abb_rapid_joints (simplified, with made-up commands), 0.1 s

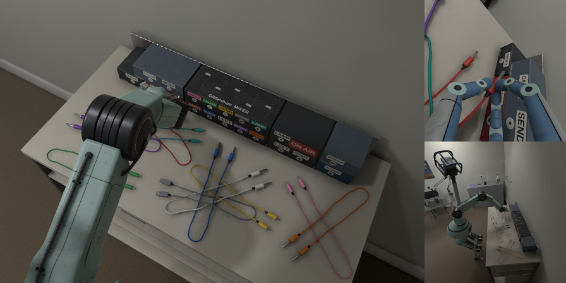R joints -11 51 85 -83 -39 103, 622 296 88, 37 73 -57, 90 -14 41, 9, tips 0 -14 146, 8 5 144, -12 9 146. Torso joints 235. Base. Camera 70 -257 1046, 45 24 -86, 50 -87 2
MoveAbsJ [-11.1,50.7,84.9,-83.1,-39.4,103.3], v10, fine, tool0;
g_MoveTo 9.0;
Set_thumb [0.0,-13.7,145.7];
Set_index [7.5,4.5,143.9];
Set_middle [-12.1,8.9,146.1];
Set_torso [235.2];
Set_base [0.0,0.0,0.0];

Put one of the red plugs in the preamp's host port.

MoveAbsJ [-12.3,46.1,93.6,-67.7,-34.7,94.6], v800, fine, tool0;
g_MoveTo 0.0;
Set_thumb [0.0,-10.0,143.9];
Set_index [7.7,4.4,143.8];
Set_middle [-9.5,4.3,144.1];
Set_base [-0.2,0.2,0.0];
